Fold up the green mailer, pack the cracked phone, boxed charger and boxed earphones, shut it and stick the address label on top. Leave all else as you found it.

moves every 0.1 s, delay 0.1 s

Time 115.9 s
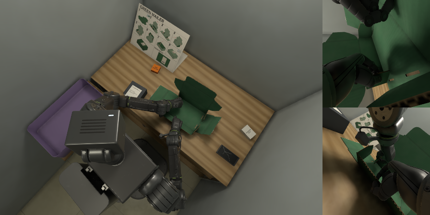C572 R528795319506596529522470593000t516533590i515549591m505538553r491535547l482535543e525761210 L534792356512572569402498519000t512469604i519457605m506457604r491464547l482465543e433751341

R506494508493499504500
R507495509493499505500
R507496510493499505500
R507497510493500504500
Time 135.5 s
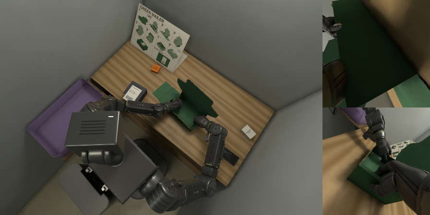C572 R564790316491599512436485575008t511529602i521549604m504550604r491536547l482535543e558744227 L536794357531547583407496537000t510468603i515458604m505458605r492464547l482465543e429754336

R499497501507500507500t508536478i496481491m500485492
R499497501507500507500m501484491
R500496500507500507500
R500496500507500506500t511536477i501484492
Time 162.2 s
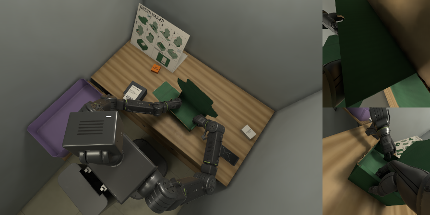C572 R562792317497600503435495576008t512522606i519544604m505542603r492536545l482535543e559743230 L535795359529553580406499534000t511470604i519458605m505457605r492464549l482465545e429754337

hold
Rt502515497m500501501l501500501
R502516498r500499504l501500501
Rt502514497
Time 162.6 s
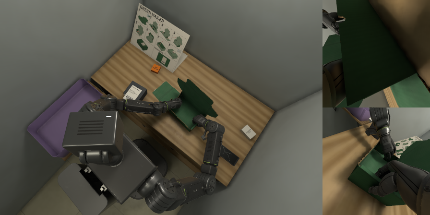C572 R562792317497600504435495576010t512522606i519545604m505544604r492536545l482535543e559743230 L535795359529553580406499534000t511470604i519458605m505457605r492464549l482465545e429754337

hold
R502501501500500500500 L502501501
hold
Rl500500501
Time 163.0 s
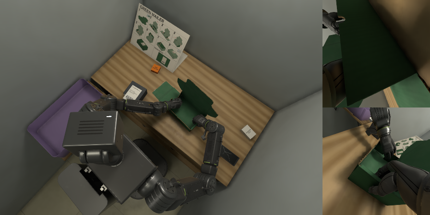C572 R563792317498600504435496576008t512524605i519545604m505544604r492536546l482535544e559743230 L535795359529553580406499534000t511470604i519458605m505457605r492464549l482465545e429754337

hold
hold
R498508498500500503500 L499501499499500500500
R497513497 L500501499499501501500
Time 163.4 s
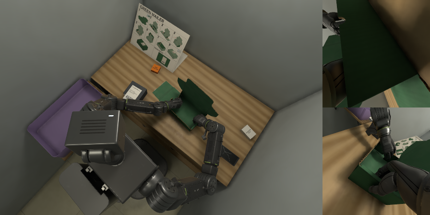C572 R563792317498600504435495576008t512524605i519545604m505544604r492536547l481535545e559743230 L535795359529553580406499534000t511470604i519457605m505457605r492464549l482465545e429754337

R497514497499500503500
Rr500499503 L500501499499500501500
hold
hold
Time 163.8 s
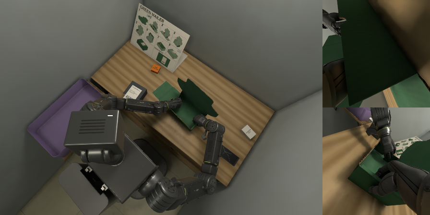C572 R563792317497600504435495575009t512523606i519545604m505544604r491536546l481535545e559743230 L535795359528554579406498535000t511470604i519457605m505457605r492464549l482465545e429753338

hold
hold
R500500500500500500500 L500500500
hold
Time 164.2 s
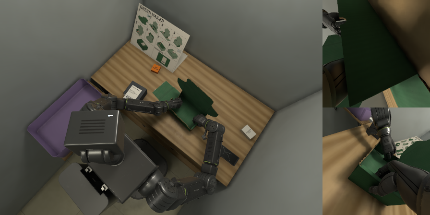C572 R563792317498600504434496575009t512523605i519545604m505544604r491536546l481535545e559743230 L535795359528555579406498535000t511470604i519457605m505457605r492464549l482465545e429753338

hold
Rt501512497
hold
R499503500
R498509499500501502500 L500500499
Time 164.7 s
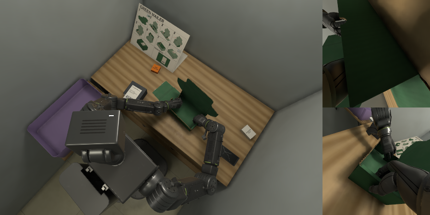C572 R563792317498600504434496575007t512524605i519545604m505544604r492536548l481535545e559743230 L535795359528555579406498535000t511470604i519457605m505457605r492464549l482465545e429753338

R497513498499501503500
R497514498
hold
R498513497499500502500
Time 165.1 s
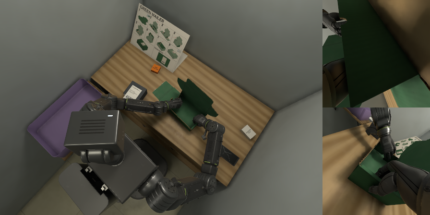C572 R563792317497600505435495576009t512523605i519545604m505544604r492536546l481535545e559743230 L535795359528555579406498535000t511470604i519457605m505457605r492464549l482465545e429753338

hold
hold
hold
R500500500500500500500
hold
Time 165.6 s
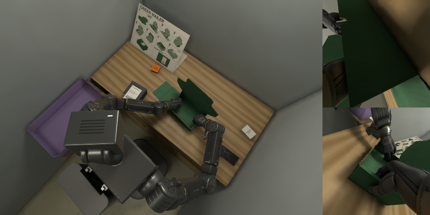C572 R563792317498600504435496575008t512523605i519545604m505544604r491536546l481535545e559743230 L535795359528555579406498535000t511470604i519457605m505457605r492464549l482465545e429753338

hold
hold
hold
R498508499500500502500 L499500500
R497512497499501503500
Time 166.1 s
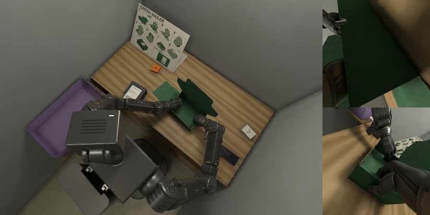C572 R563792317499600505434496575007t512524605i519545604m505544604r492536548l481535545e559743230 L536795359528555579406498535000t511470604i519457605m505457605r492464549l482465545e429753338

R497513497
R497513497 L500500500
L500500500
Lt501495499i500500499
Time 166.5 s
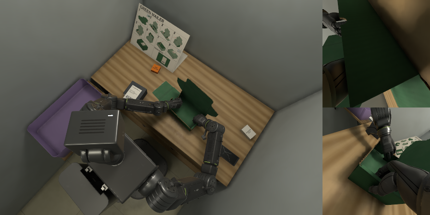C572 R563792317498600505435495576008t512523605i519545604m505544604r491536546l481535545e559743230 L535795359528555579406498535000t512470604i520457605m505457605r492464549l482465545e429753338

hold
hold
R500500500500500500500
hold
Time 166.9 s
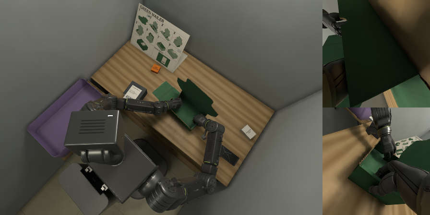C572 R563792317498600504435496576008t512523605i519545604m505544604r491536546l481535545e559743230 L535795359528555579406498535000t511470604i520457604m505457605r492464549l482465545e429753338

hold
hold
hold
R498508498500500502500
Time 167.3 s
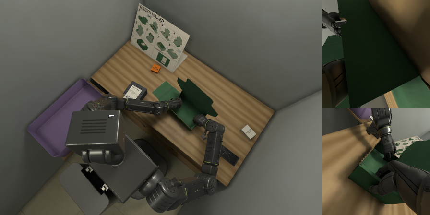C572 R563792317499600505435496576007t512525605i519545604m505544605r492536548l481535545e559743230 L536795359528555579406498535000t511470604i520457604m505457605r492464549l482465545e429753338

R497513497499500503500
R497514496
hold
hold
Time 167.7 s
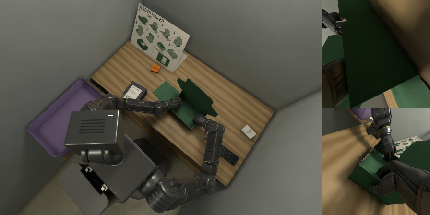C572 R563792318498600505435495575008t512524605i519545604m505544604r491536546l481535545e559743230 L535795359528555579406498535000t511470604i520457604m506457605r492464549l482465545e429753338

hold
hold
Li500501500m499504498
R500500500500500500500
hold
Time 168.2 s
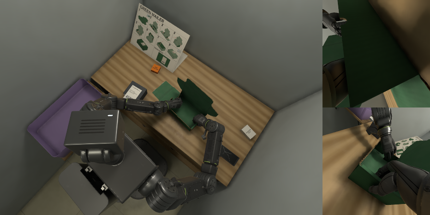C572 R563792317499600504434496575008t512524605i519545604m505544604r491536547l481535545e559743230 L535795359528555579406498535000t511470604i520457604m505457605r492464549l482465545e429753338

hold
hold
hold
R498507498500501502500
R497512496500501504500
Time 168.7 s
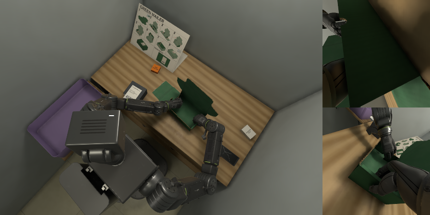C572 R563792318499600504434496575007t512525605i519545604m505545605r492536548l481535545e559743230 L536795359528555579406498535000t511470604i520457604m505457605r492464549l482465545e429753338

R497513496
R497513496
hold
hold
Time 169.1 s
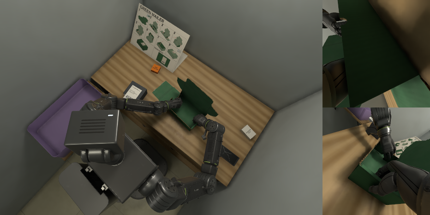C572 R563792318498600505435495576008t512524605i519545604m505544604r491536547l481535545e558743230 L535795359528555579406498535000t511470604i520457604m505457605r492464549l482465545e429753338

hold
hold
hold
R500500500500500500500
hold
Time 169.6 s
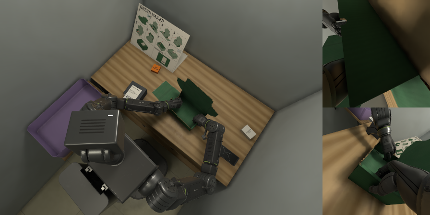C572 R563792318498600505434495575008t512524605i519545604m505544604r491536547l481535545e559743230 L535795359528555579406498535000t511470604i520457604m505457605r492464549l482465545e429753338

hold
hold
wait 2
R498507497499500502500
R497512496499501503500
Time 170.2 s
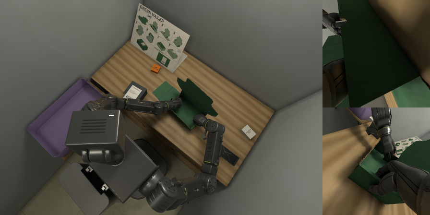C572 R563792318499600505434495575007t512525605i519545604m505545605r492536548l481535545e559743230 L536795359528555579406498535000t511470604i520457604m505457605r492464549l482465545e429753338

R497513495
hold
hold
hold
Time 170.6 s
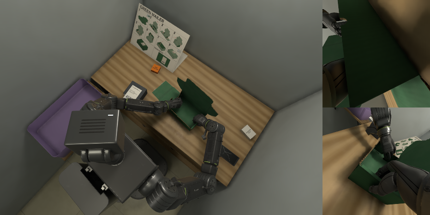C572 R563792318498600505435495576008t512524605i519545604m505544604r491536547l481535545e558743230 L535795359528555579406498535000t511470604i520457604m505457605r492464549l482465545e429753338

R497512495499500502500
hold
L499499498
hold
hold
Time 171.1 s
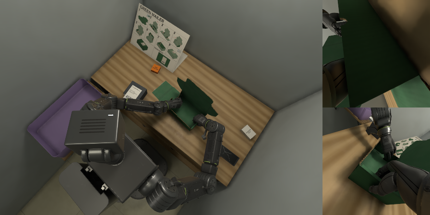C572 R563792318498600505434495575007t512524605i519545604m505544604r491536547l481535545e559743230 L535795359528555579406498535000t511470604i520457604m505457605r492464549l482465545e429753338

hold
hold
L500501498502500499500t501491497i499503499m500505497
L500501498505500498500t501488496i499505498m500507496r500500499l500500499
L500502498506500498500
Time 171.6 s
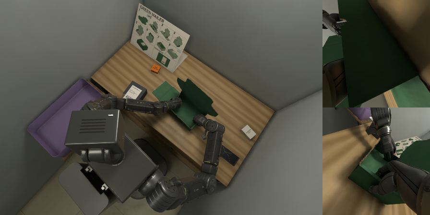C572 R563792318498600505434495575007t512524605i519545604m505544604r491536547l481535545e559743230 L535795359529553580406498535000t510469604i520458604m505457605r492464549l482465544e429754337

R498512495 L500502498507500497500t502488496r500500498
L500502498507499497500m499506497l500500499
L500503498507499497500i498504499
hold
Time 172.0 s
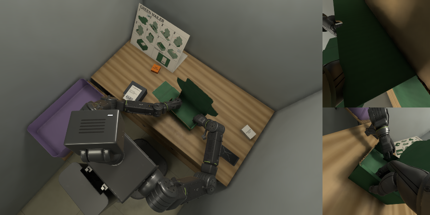C572 R563792318498600505434495575007t512524605i519545604m505544604r491536547l481535545e559743230 L535794359530548583406498535000t511469604i520458604m505457605r492464547l482465543e429755335

L500504498506499497500t503488496i499504499
hold
hold
hold
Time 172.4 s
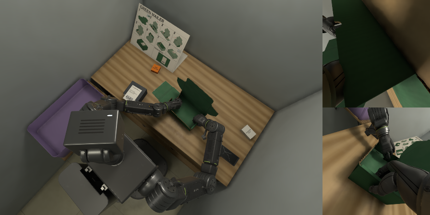C572 R563792318498600505434495575007t512524605i519545604m505544604r491536547l481535545e559743230 L535794359529547583407496535000t512469604i520457605m505457605r492464547l482465543e429755335

hold
R499509495t501510498i501502501m500502500l501499500
R500505495499500503500t501503499i501508502m501508501r500499503l500500501
R501500494499500504500t501495499i501515501m501515501r500499505l501498503
R502492494500500504500t501503499i500504500m500505500r500498507l500499502
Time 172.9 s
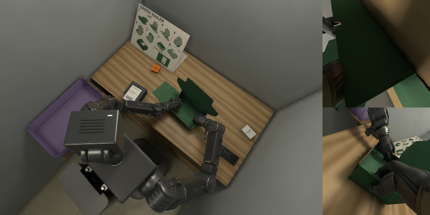C572 R563792317497600504434495575015t512524605i520552606m505552605r491536548l482534546e559743230 L535794359529546584407495535000t512469604i520457605m505457605r492464547l482465543e429755335

R503476494503501505500t501498499i500505500m500505500r500497508l500500502e511489489
R503461493506502507500t500493500i500507500m500507500l500500501e515485483
R506458491507506506500t500486500i500514500m500514500r500500502l501500501
R510467488507512506500t500486500i500514500m500514500l501500501
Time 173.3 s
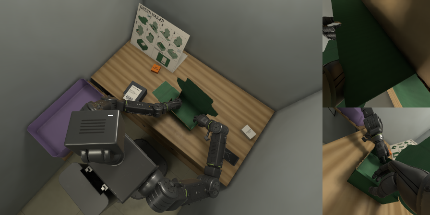C572 R564781315491599509437488576031t513517604i520562606m505562605r491534556l482533548e563739225 L535794358530547583407496536000t512469604i520458605m505457605r492464547l482465543e428755335

R515477486507518505500i500509500l500500501
R518483485507521504500l500500501
R519486484506522503500l500500501
R520488484506523503500
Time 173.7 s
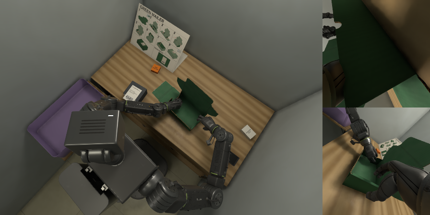C572 R569774310490598519456479587049t513508604i520571606m505570605r491534556l482533549e563738214 L535794358530547583407496536000t512469604i520458605m505457605r492464547l482465543e428755335

R520488484506523503500
R520488485506522503500
R523488489506521502500
R528488495507520502500
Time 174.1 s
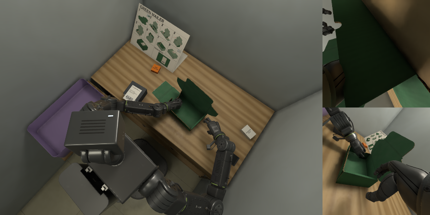C572 R577770306493596528481471594050t513508604i520571606m505571605r491534556l482533549e561737203 L535794358530547583407496535000t512469604i520458605m505457605r492464547l482465543e428755335

R538488507507517501500
R544488518507514501500
R537489526505510500500
R521492527504507500500
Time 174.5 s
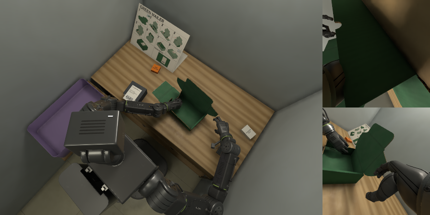C572 R590766310497593536498464593050t513508604i520571606m505571605r491534556l482533549e562737207 L535794358530547583407496535000t512469604i520458605m505457605r492464547l482465543e428755335

R497496515505505499500
R477501500506504499500
R463505488508504499500
R456507485509505500500i501503500
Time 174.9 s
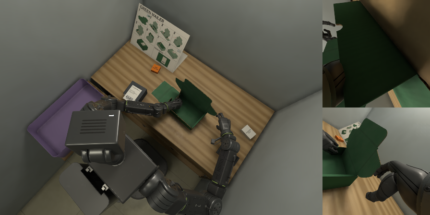C572 R587765312500591542504458591048t513508604i518567605m505571605r491534556l482533549e559739205 L535794359529547583406496535000t511469604i520457605m505458605r492464547l482465543e429755335

R453508492511506499500i502504500
R455506503513509499500
R461502517514511498500i500500499
R469498529514513498500i500499500
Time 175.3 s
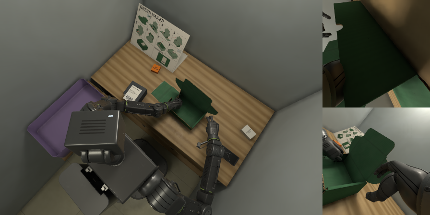C572 R572767313506584554512445583050t513508604i520571605m505571605r491534556l482533549e546748199 L535794359529547583406496535000t511469604i520457605m505458605r492464547l482465543e429755335

R481496539513513498500
R492497543512512498500
R502499545508511498500
R510501543505510498500
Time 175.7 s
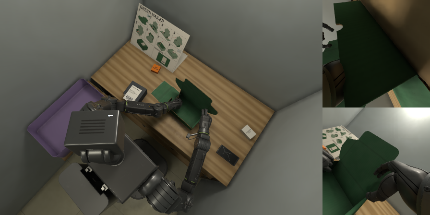C572 R568766327516575564522434572050t513508604i520570605m505571605r491534556l482533549e530759214 L535794359529547583406496535000t511469604i520457605m505458605r492464547l482465543e429755335

R515504537502507499500
R517507530501505499500
R517508525
R516508520
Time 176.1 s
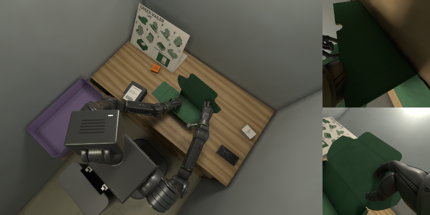C572 R574768338521574564526432569049t513508604i520570605m505569605r491534556l482533549e529761227 L535794359529547583406496535000t511469604i520457605m505458605r492464547l482465543e429755335

R508505508m500503501
R498500495499499500500
R487494478499497500500m500504501
R480489465499494500500m500503501
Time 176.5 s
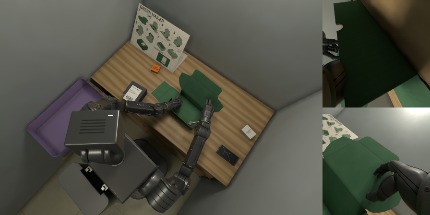C572 R574768338521574564525432569049t513508604i520570605m506570605r491534556l482533549e530760226 L535794359529547583406496535000t511469604i520457605m505458605r492464547l482465543e429755335

R479489454497492501500e504496450
R480490449494490502500
R483493447492489503500m500499500
R485495448492490503500
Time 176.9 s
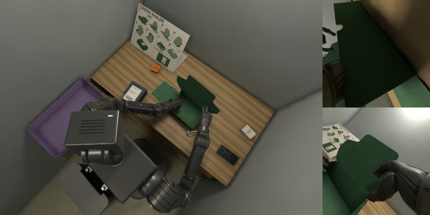C572 R567765322514577562519437575050t513508604i520570605m505572606r491534556l482533549e533758209 L535794358529547583406496535000t511469604i520457605m505458605r492464547l482465543e429755335

R487497457493492502500
R490498469495494501500
R494499483
hold
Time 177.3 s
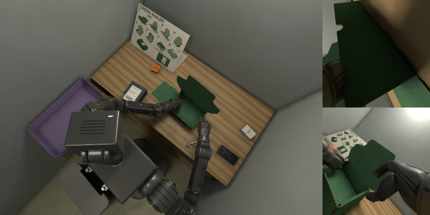C572 R564764310508581558514442580050t513508604i520570605m505571606r491534556l482533549e537752196 L535794358529547583406496535000t511469604i520457605m505458605r492464547l482465543e429755335

hold
hold
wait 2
R499499499
hold
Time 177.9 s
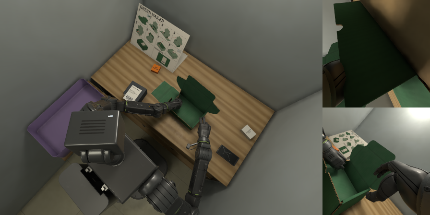C572 R563764309508582557514442580050t513508604i520570605m505571606r491534556l482533549e537751195 L535794358529547583406496535000t511469604i520457605m505458605r492464547l482465543e429755335

hold
hold
R508500500498499500500
R517500501496497500500
